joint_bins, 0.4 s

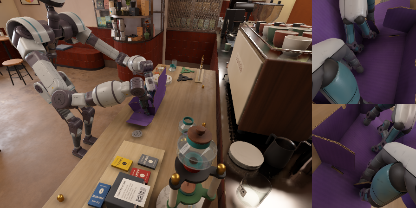R joints 69 22 -29 72 60 -85 -70, 847 -175 25, 20 -15 -97, 6 99 -14, 21, tips 17 51 151, 29 67 151, 2 117 151. L joints 70 22 -49 84 52 -67 -7, 809 -10 23, 1 1 -100, -66 75 0, 49, tips 21 -10 153, 22 -105 154, 8 -54 93. Torso joints 483. Base. Camera 1145 -990 693, -23 79 -57, 96 29 1

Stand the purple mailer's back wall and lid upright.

128 128 129 128 129 128 127 19 128 128 128 128 128 128 128 128 128 128 128 128 128 128 128 128 74 128 128 128 128 129 128 128 128 128 128 128 128 128
